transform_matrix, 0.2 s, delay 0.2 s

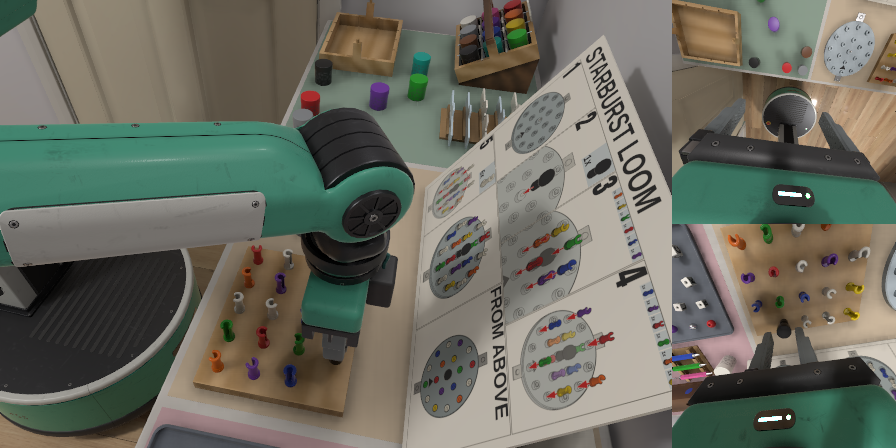R 720 -306 873, 0 0 -100, -4 100 0, 33. L 551 155 1119, 0 0 -100, 0 -100 0, 110. Camera 756 -556 1302, -12 67 -73, 98 22 4
right matrix: -0.999 -0.036 0.003 0.720 -0.036 0.999 0.003 -0.306 -0.003 0.003 -1.000 0.873; gripper: 0.033
left matrix: 1.000 0.000 -0.002 0.551 0.000 -1.000 0.001 0.155 -0.002 -0.001 -1.000 1.119; gripper: 0.110

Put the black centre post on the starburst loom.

right matrix: -0.999 -0.036 0.001 0.720 -0.036 0.999 0.003 -0.305 -0.001 0.003 -1.000 0.852
left matrix: 1.000 0.000 -0.001 0.551 0.000 -1.000 0.000 0.155 -0.001 0.000 -1.000 1.119
